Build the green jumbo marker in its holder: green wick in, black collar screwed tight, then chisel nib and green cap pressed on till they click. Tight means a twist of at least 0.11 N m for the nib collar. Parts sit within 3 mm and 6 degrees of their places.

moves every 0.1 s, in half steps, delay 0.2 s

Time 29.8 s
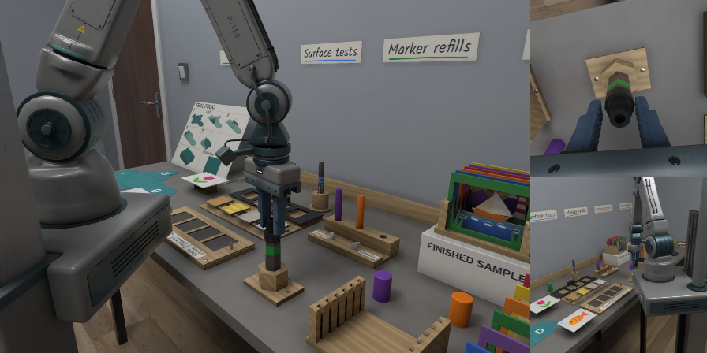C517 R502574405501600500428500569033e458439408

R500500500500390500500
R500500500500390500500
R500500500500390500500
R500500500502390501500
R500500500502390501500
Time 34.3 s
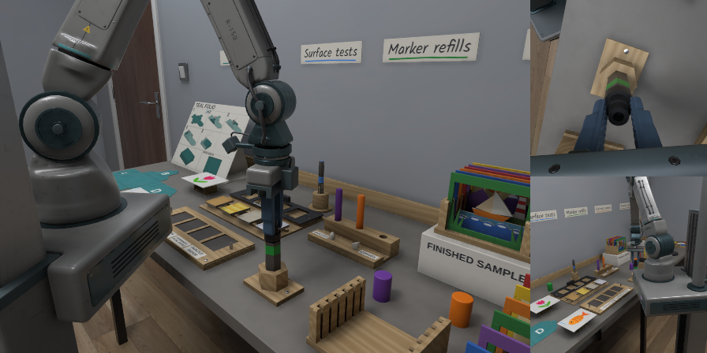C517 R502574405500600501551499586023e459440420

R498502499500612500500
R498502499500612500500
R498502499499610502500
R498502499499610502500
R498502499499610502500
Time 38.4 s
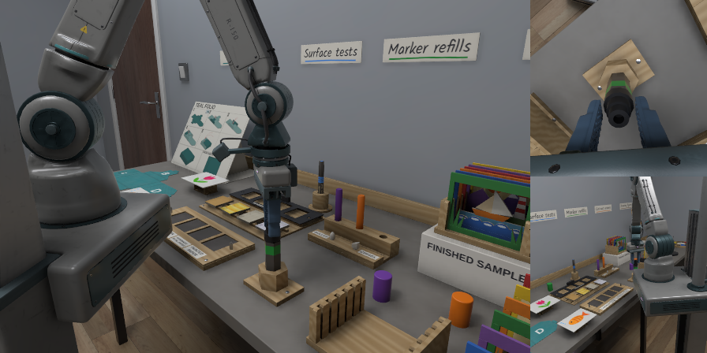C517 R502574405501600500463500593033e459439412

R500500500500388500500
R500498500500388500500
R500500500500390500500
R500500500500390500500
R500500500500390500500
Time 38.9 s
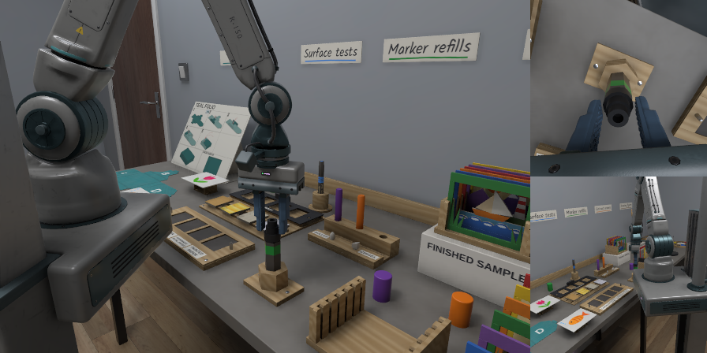C517 R502574405500600500402500518033e459439403

R500500500500390500500
R500500500502390501500
R500500500502390501500
R500500500501388498500
R500500500501392498500
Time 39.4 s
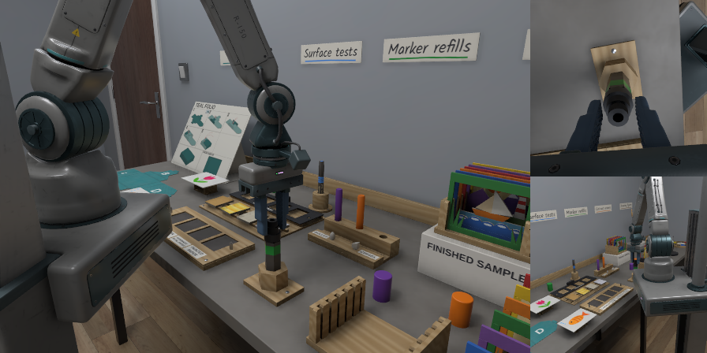C517 R502574405500600500432500427033e459440395

R500500500500412500500
R500500500500436500500
R500500500500466500500
R500500500500488500500
hold
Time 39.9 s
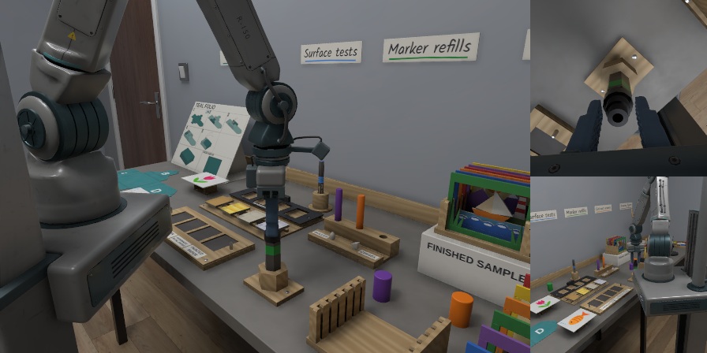C517 R502574405500600500504500400033e459441389

R499500502502500501492
hold
R500500500500502500492
hold
hold
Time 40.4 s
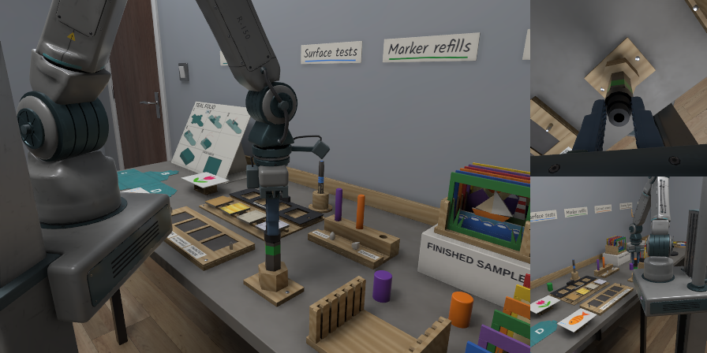C517 R502574405500600501506501400024e459441388

hold
R501500498500522500492
R499500497500548500500
R498500499498578499500
R500500500497598501500
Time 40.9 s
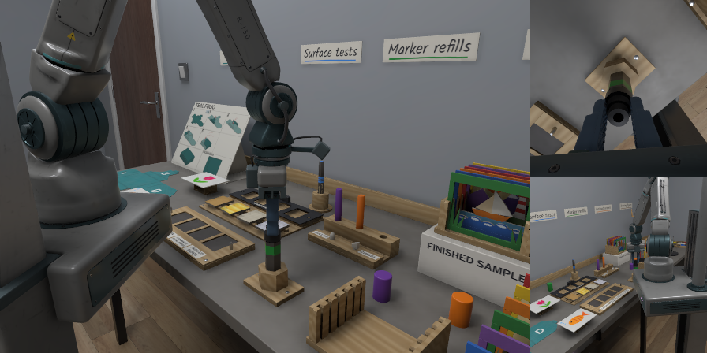C517 R502574405500600501489501401023e459441389

R500500500497608501500
R498500499499610502500
R498500499499610502500
R498500499499612502500
R498500499499612502500
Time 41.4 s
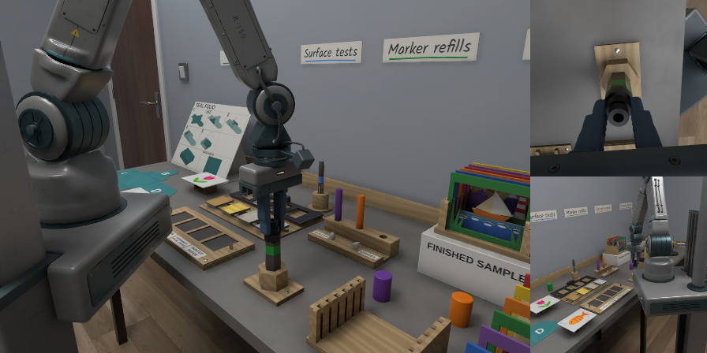C517 R502574405501600501413501451023e459439398

R498500499499610502500
R498500499499610504500
R498500499499610504500
R498502499499610502500
R498502499500612500500
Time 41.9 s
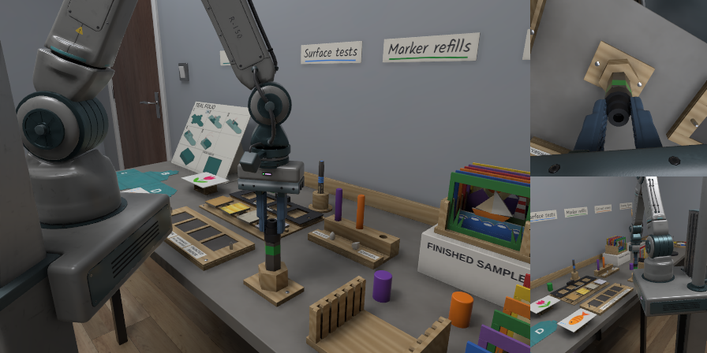C517 R502574405501600500408500539023e459439405

R498502499499612502500
R500502500499610502500
R500502500500610500500
R500502500500610500500
R498502499500612500500
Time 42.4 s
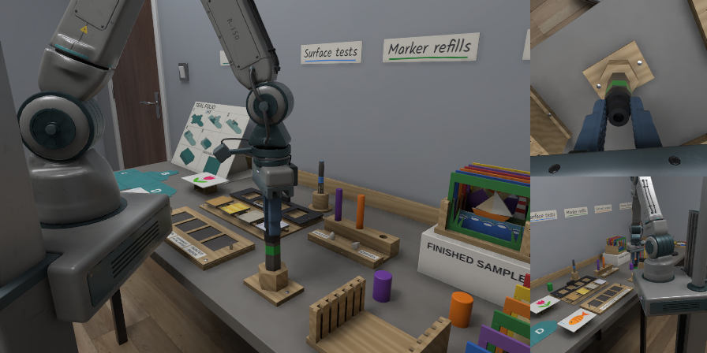C517 R502574405500600500483500599023e459439414

R498502499500612500500
R500502500500610500500
R500502500500610500500e502506529
R500502500500610500500
R500502500500612500500
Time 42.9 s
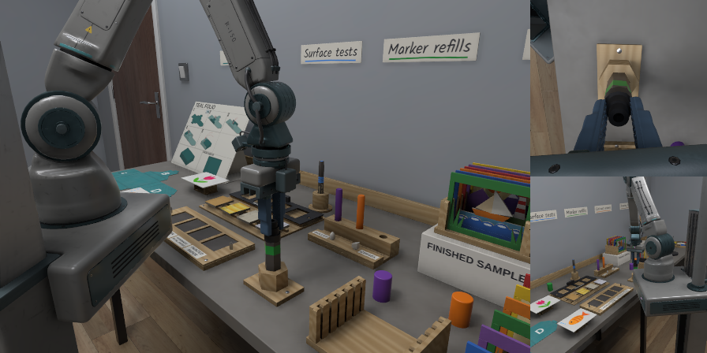C517 R502574405500600500581500559023e459441424

R500502500500612500500
R500502500500610500500
R500502500500610500500
R500502500500610500500
R500502500500610500500
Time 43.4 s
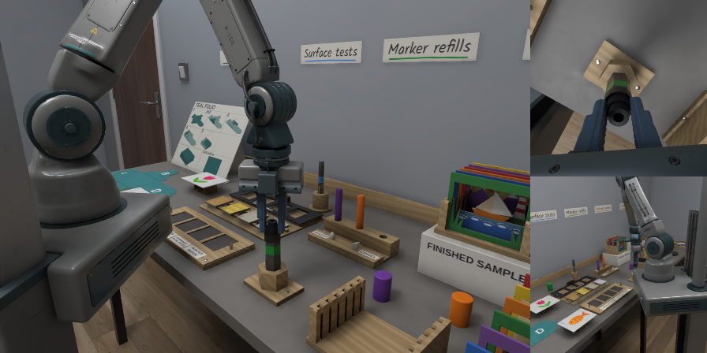C517 R502575406500600501593500463023e460444434

R500502500500612500500
R500502500499612502500
R500502500499608502500
R500502500500588500500
R500502500500566500500
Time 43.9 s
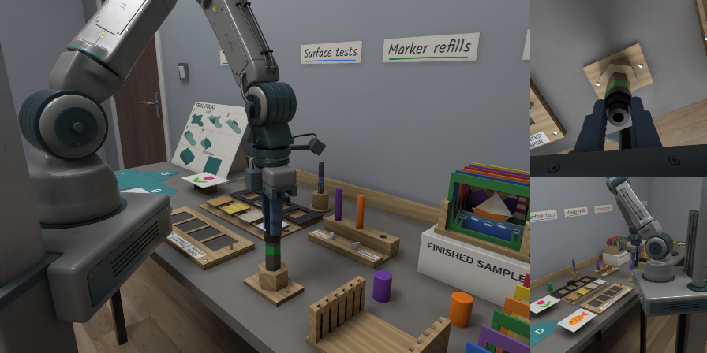C517 R502575406500600501520501402024e460450447

R498500499500536500500
R498500499500514500500
hold
hold
R500500500500502500510
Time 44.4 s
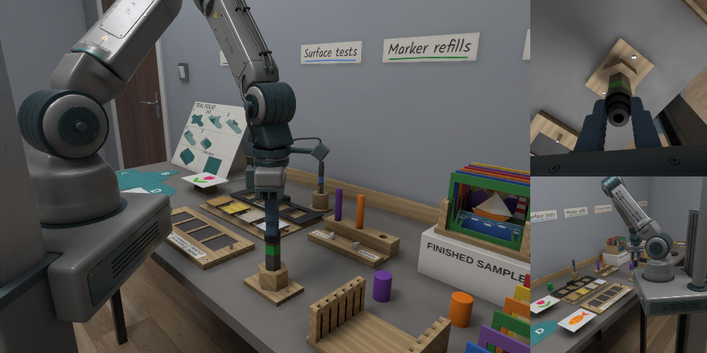C517 R502575406500600500490501401023e460453450

hold
hold
hold
R500500500500488500500
R500500500500468500500
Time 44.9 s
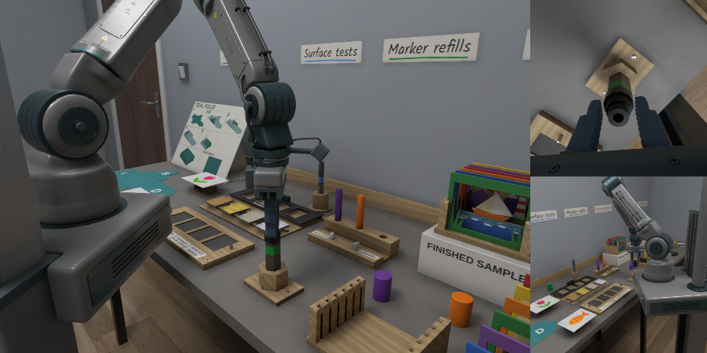C517 R502575406500600500489501401033e460453450

R498500499500440500500
R498500499499414502500
R500500500500398500500
R500500500500394500500
R500498500500394500500
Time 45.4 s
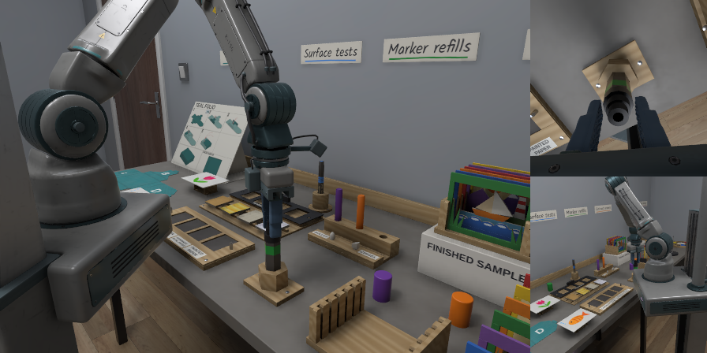C517 R502575406500600500546500411033e460449443

R500498500500392500500
R500500500500392500500
R500500500500394500500
R500500500500394500500
R500500500500394500500
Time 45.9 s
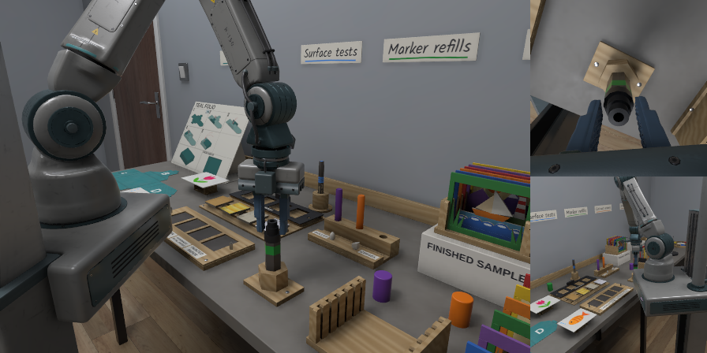C517 R502575405500600500599500488033e460444432

R498500499500392500500
R500498500500392500500
R500498500502394501500
R500500500500394500500
R500500500500404500500
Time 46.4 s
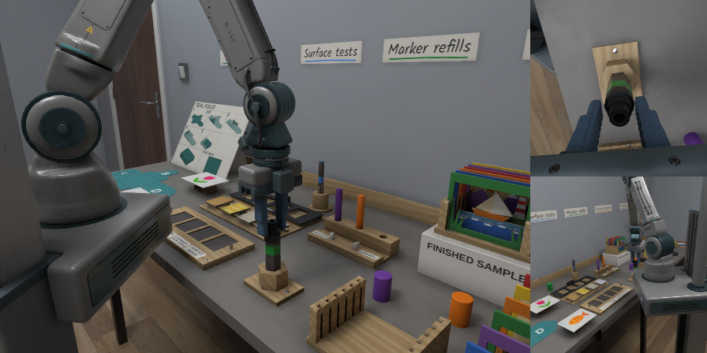C517 R502575405500600500565499576033e459441422

R500500500500426500500
R502488501500450500500
R501468503500472500500
R517456513500480500495
R543462527500476500500
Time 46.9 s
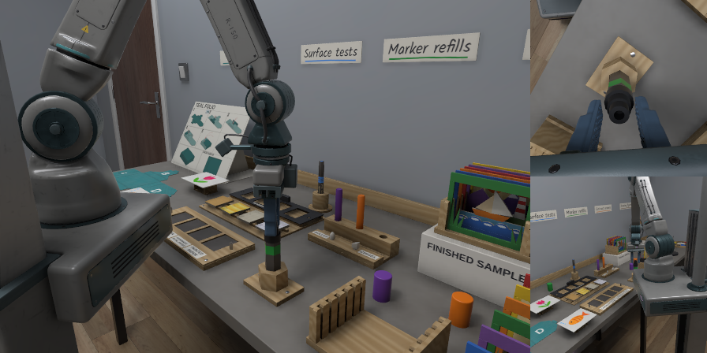C517 R502572406500600500511500599033e457438417

R568478541499468502500
R580492550499466502500
R581498550500466500500
R581500550501464498500
R583502551501464498500
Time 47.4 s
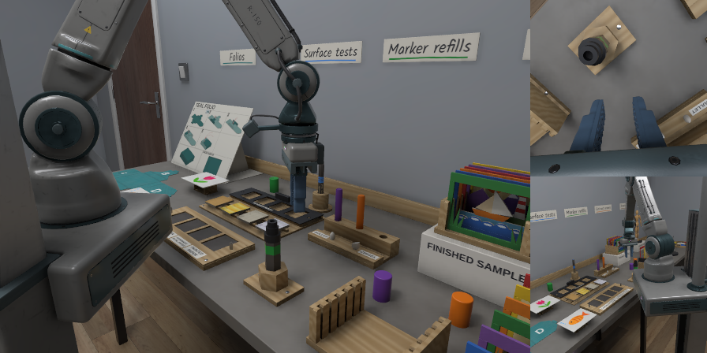C517 R518566416500600500484500599028e461441421

R583502553500466500500
R581506552500466500500
R580512550500464500500
R571534544503466499500
R559560535503468499500
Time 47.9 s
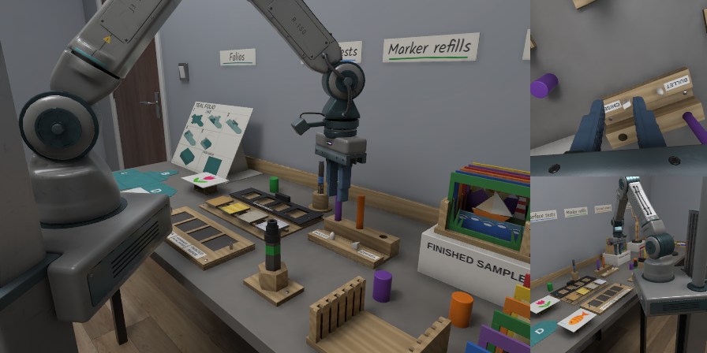C517 R538567428500600500456500590028e471449425

R540582524501474498500
R519594512500482500500
R505586504500488500500
R500564500501492498500
R500538500
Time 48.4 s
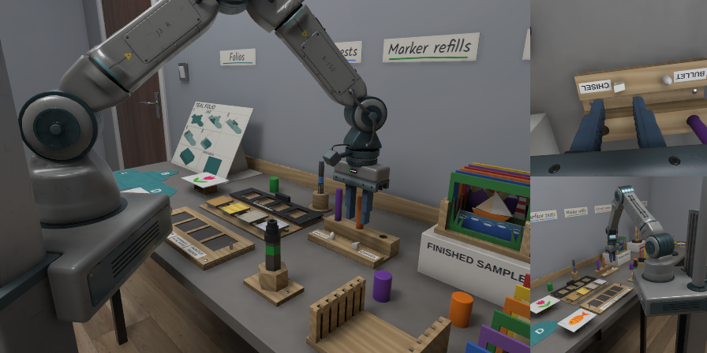C517 R549587435499600500436499577028e487467428

R498516499
hold
hold
hold
R499512502
R499526504
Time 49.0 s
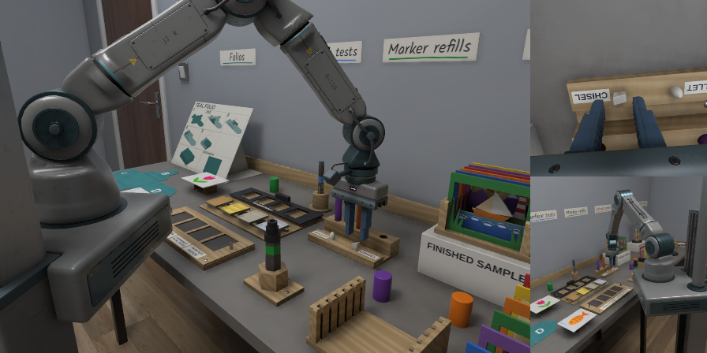C517 R549592435500600500435500576028e489470428

R499532502
R500528500
R500520500
R500512500
hold
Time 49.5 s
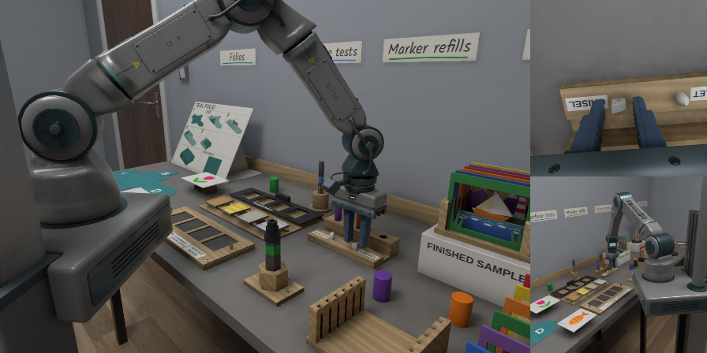C517 R549598435500600500435500576028e492474429

R500500500
R500500500500502500494
hold
hold
hold
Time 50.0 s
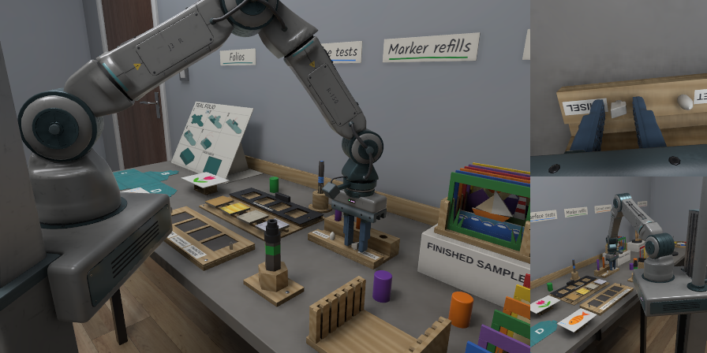C517 R549599435500600500435500576028e492474429

R500498500500500500494
hold
R500500500500500500494
hold
R500496500
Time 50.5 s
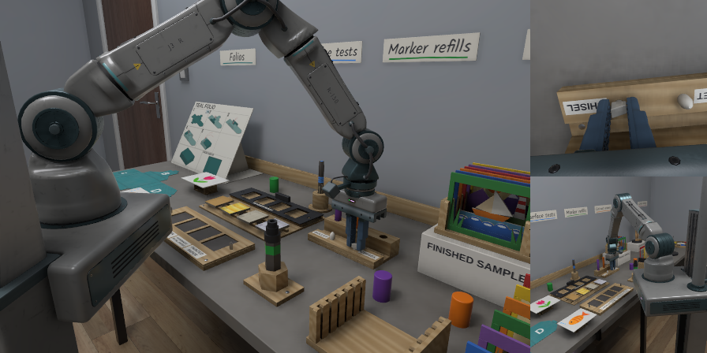C517 R549599435500600500435500576014e492474429

R498478499
R500454500500500500495
R499436502
R499426502
R498420499
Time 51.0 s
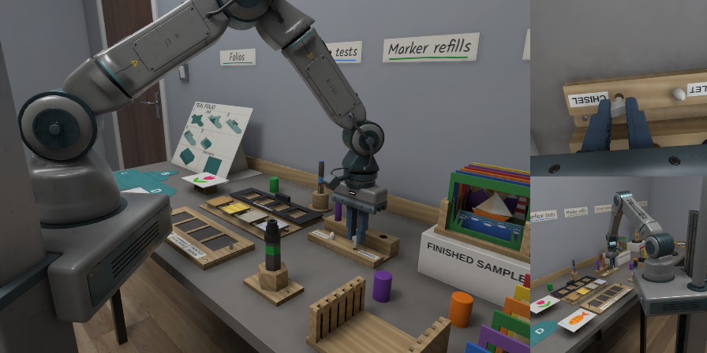C517 R549591435500600500435500576014e489469428

R495414496
R481410488
R462410477
R440430462
R420456450
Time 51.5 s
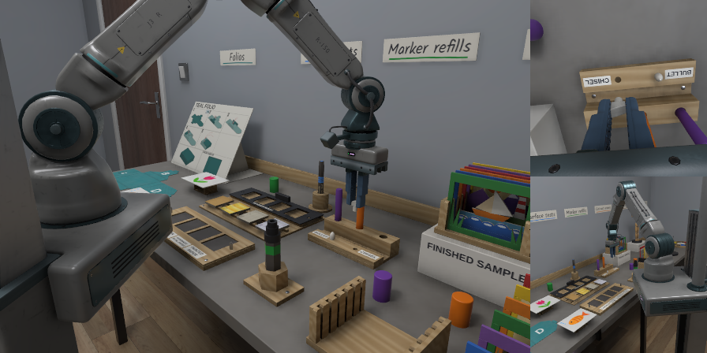C517 R545569433500600500435500576014e477455425

R410482444499502502500
R407494441
R405500440500502500500
R405500440500502500500
R407500441
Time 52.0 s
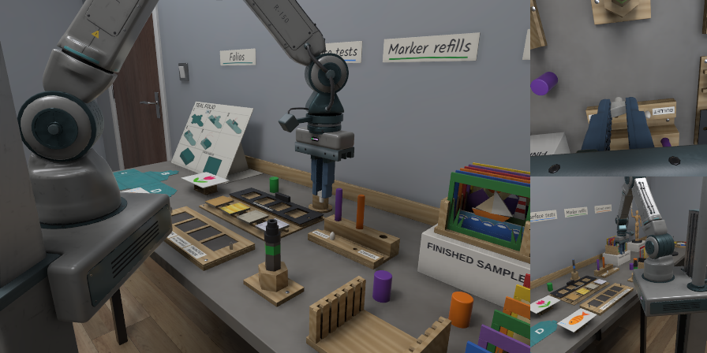C517 R525563420500600500436500577014e464443419

R412500445499502502500
R433502457
R455506472
R477506487
hold
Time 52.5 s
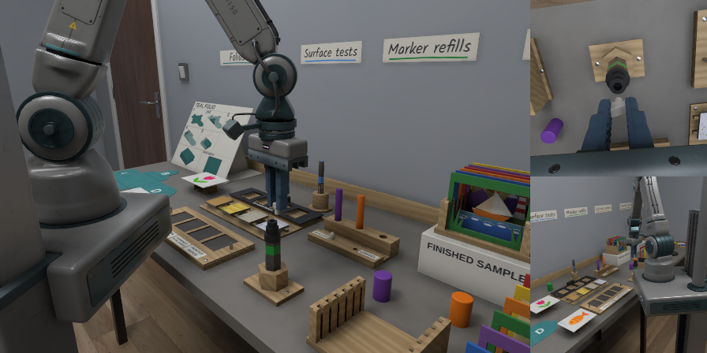C517 R503563407500600500437500578014e451435412

R500500500
hold
R502502501500500500490
R503508499
R504514500
R503518499
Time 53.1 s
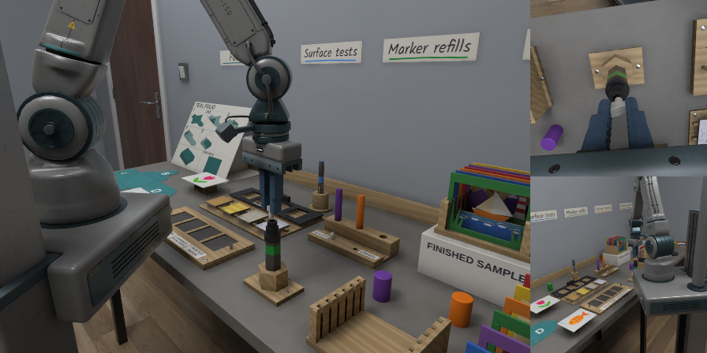C517 R502564406500600500437500578014e450435411

R502516501
R500510500
hold
hold
hold
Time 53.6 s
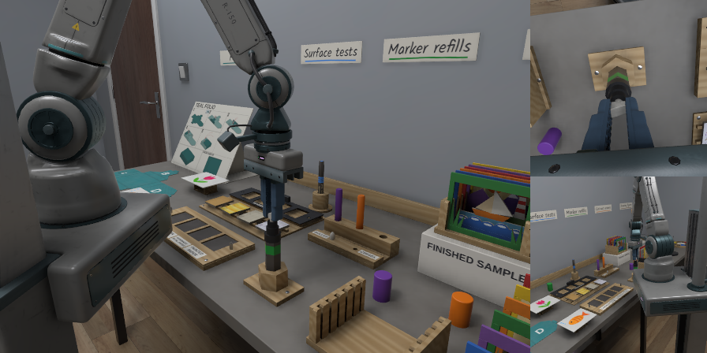C517 R502568406500600500437500578014e454436411

R500510500
R500518500
R500524500
R500532500
R500532500
R500528500
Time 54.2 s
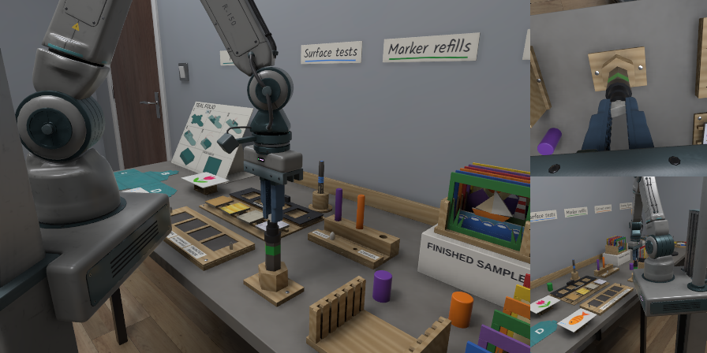C517 R502569405500600500437500578014e455437411

R500514500
R500502500
R500494500
R498486499
R498484499
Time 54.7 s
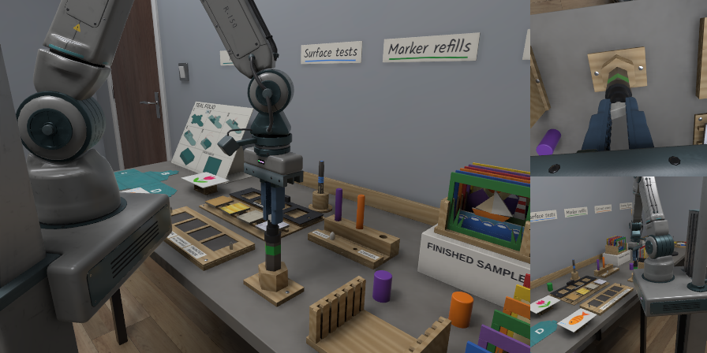C517 R502569405500600500437500578014e455437411

hold
hold
R500500500
hold
R500506500
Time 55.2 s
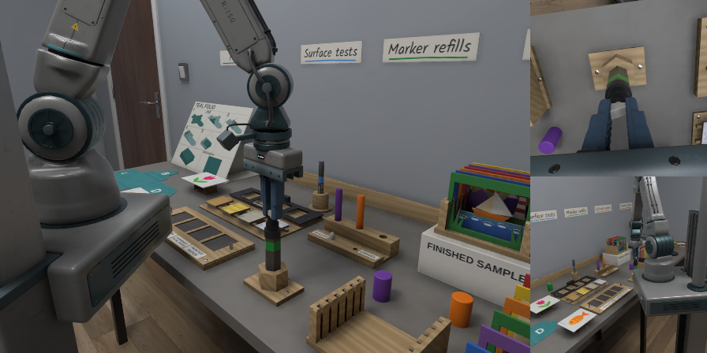C517 R502567405500600500437500578014e453436411

R500512500500500500516
R500512500
hold
hold
R500498500
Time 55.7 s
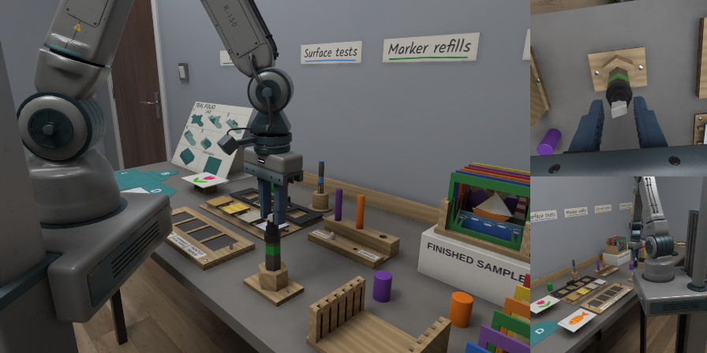C517 R502569405500600500437500578030e454437411

R500478504
R501456513500500500518
R500458549
R501474586
R503490610
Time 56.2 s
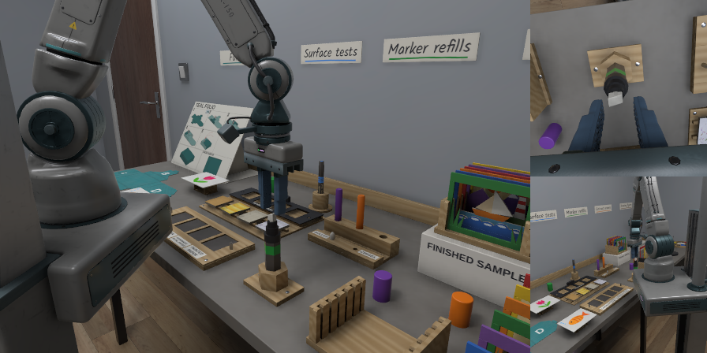C517 R502562410500600501437500578048e449434412

R503498615500498500500
R501500616500498500500
R503500617
R503500617
R501500614
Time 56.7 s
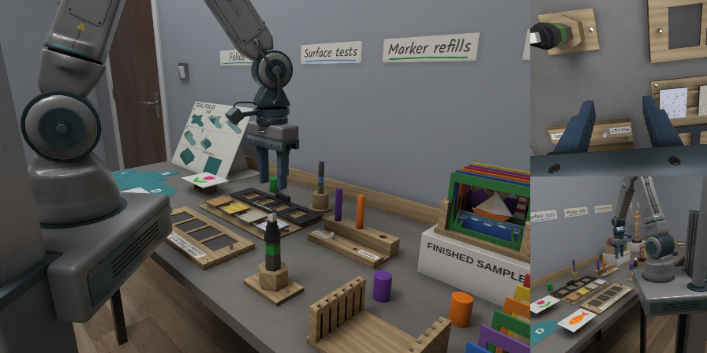C517 R503561439500600500437500577048e448436424

R501500614500498500500
R501502616
R503502617e516522549
R503500615
R503500615
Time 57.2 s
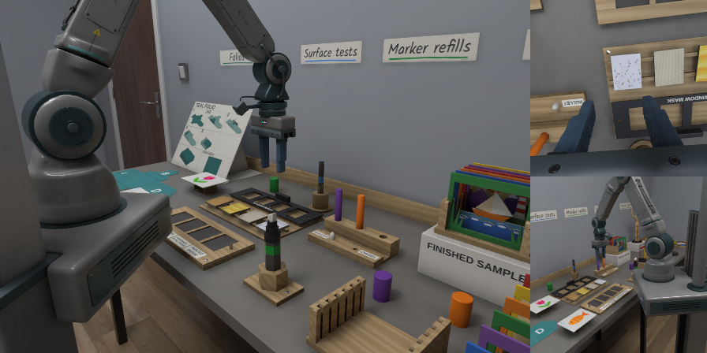C517 R503561470500600499436500577048e451441437

R501500616
R501500616502498501500
R501500614
R504502613
R503502615
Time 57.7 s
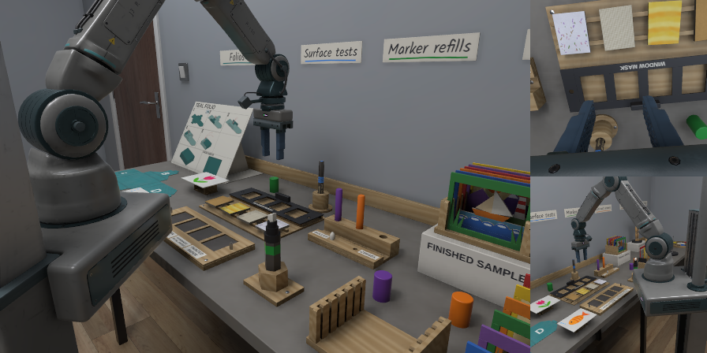C517 R504561500500600500435500576048e454449452

R503500615501498498500
R501500614
R501504614
R501512614
R502536601
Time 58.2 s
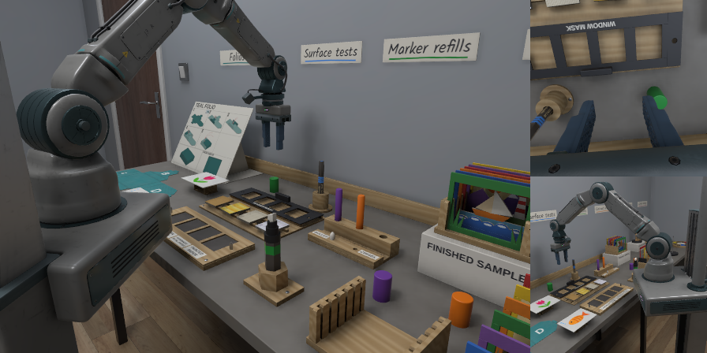C517 R505561527500600500435500576048e455460465

R502564584
R503590553
R501602524502498501500
R500588506
R502562501
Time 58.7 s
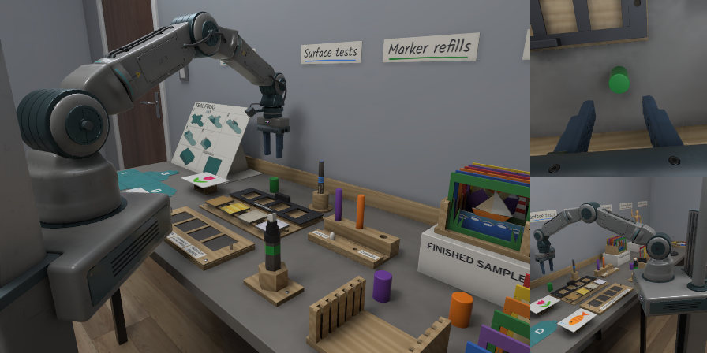C517 R505576548500600500435500576048e458483480

R500532500
R501512498
hold
R500500500
R500502500
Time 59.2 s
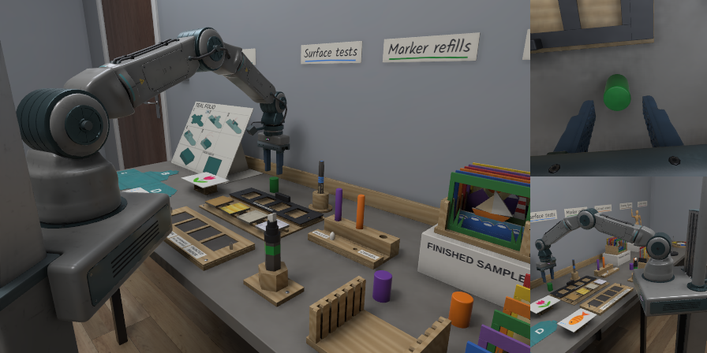C517 R505588548500600500434500575048e460491483

R502518501
R503538499
R503552499
R501554498
R501542498
R500524500
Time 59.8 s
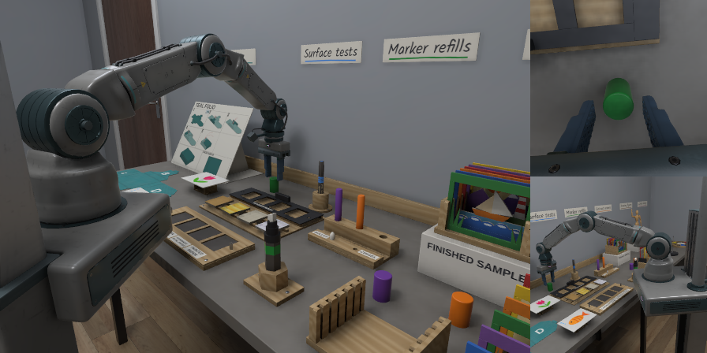C517 R506596548500600500434500575048e461498485

R500508500
R500502500
R500500500498500499492
hold
R500500500500500500500
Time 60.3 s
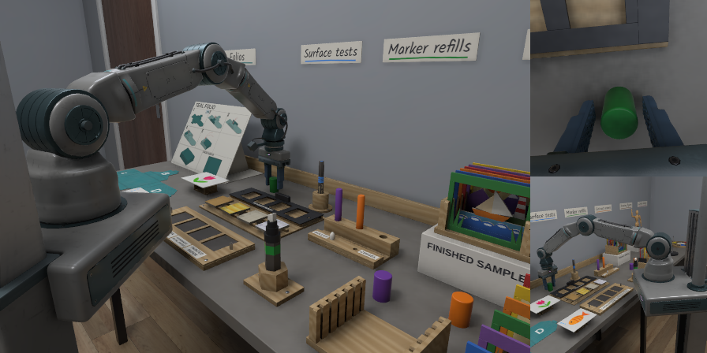C517 R506601548500600500434500575048e462500485

hold
hold
R500500500500500500492
hold
R500500500500500500492
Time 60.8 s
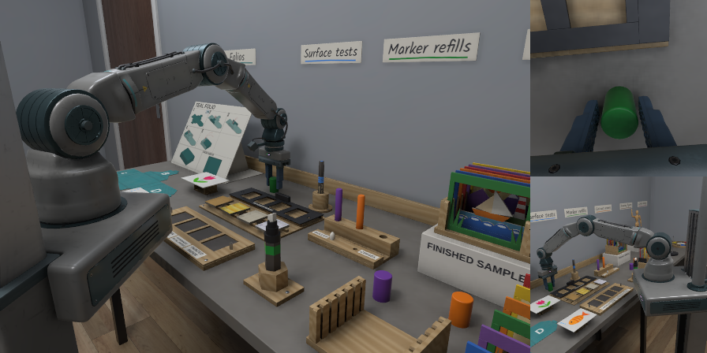C517 R506601548500600500434500575040e462500485

hold
R500500500500500500492
R500496500
R500476500
R500450500
R500418500
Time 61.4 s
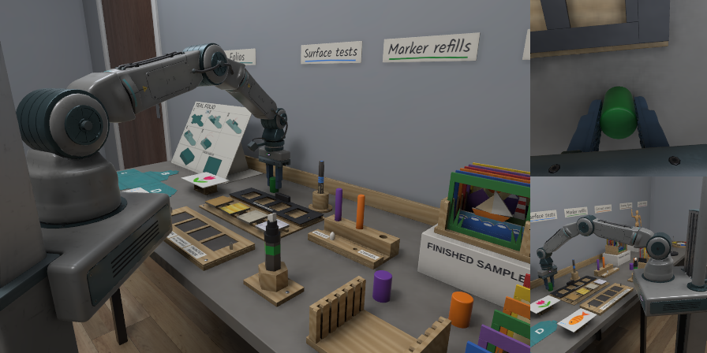C517 R506600548500600500434500575031e461499485

R500398500
R498386499
R500386496
R500392478500502500500
R500402455
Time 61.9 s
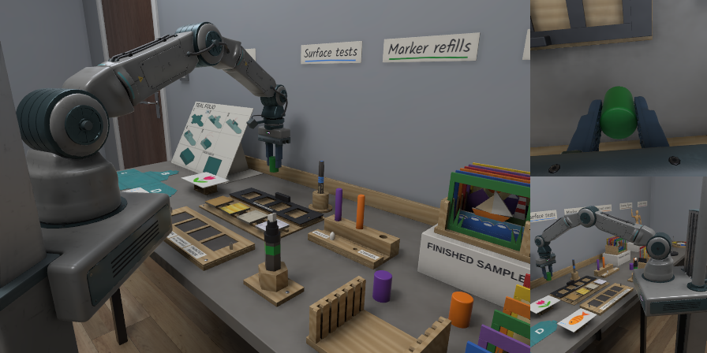C517 R506576548500600500434500575031e459484481

R499426425500502500500
R497456400
R498482388497504501500
R497494385
R497498385500504500500
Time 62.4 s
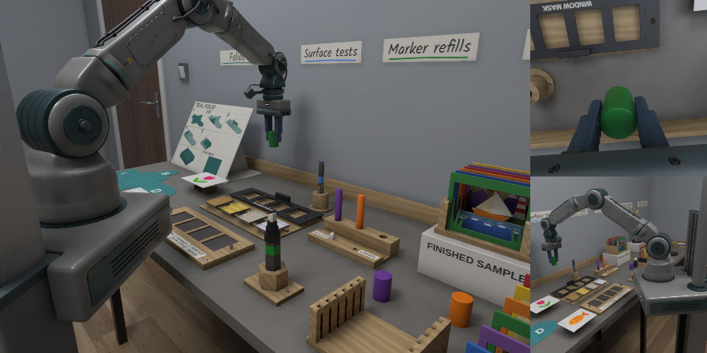C517 R505557531500600501435500576031e454461466

R497498385
R497498385500502500500
R499500386497504501500
R499500386
R497500385
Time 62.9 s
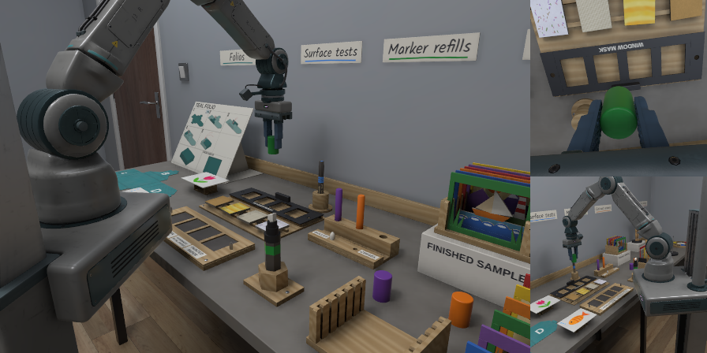C517 R504557504501600501437500578031e452449453

R497498383500502500500
R497498385500504500500
R497500385
R497500385498504499500
R499500386
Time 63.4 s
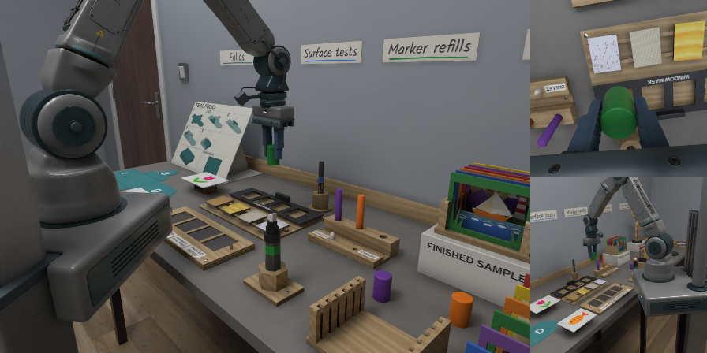C517 R504557473500600501440500580031e449440438

R497498385499502502500
R497500383499502502500
R497500383500504500500
R499500386
R498498388500504500500
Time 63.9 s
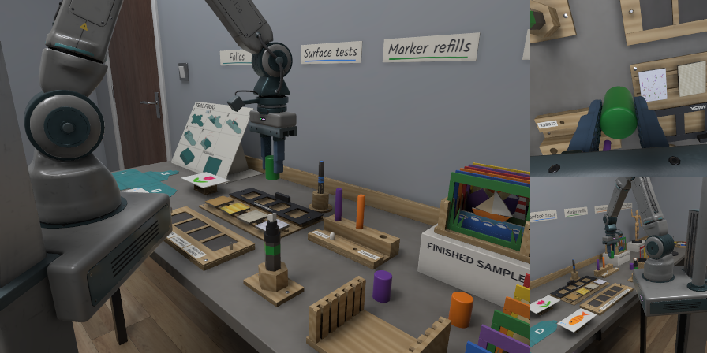C517 R503557440500600500442500581031e445434422

R498500388
R497500390
R498502411498502499500
R498506439
R498506471
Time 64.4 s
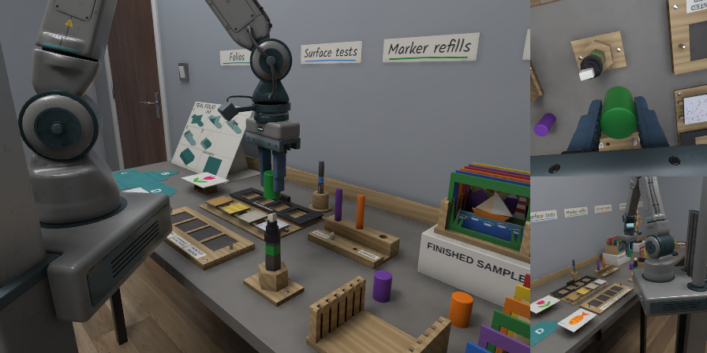C517 R502557413500600501443499582031e444433414

hold
hold
R500500500
R500502500500500500490
R500518500
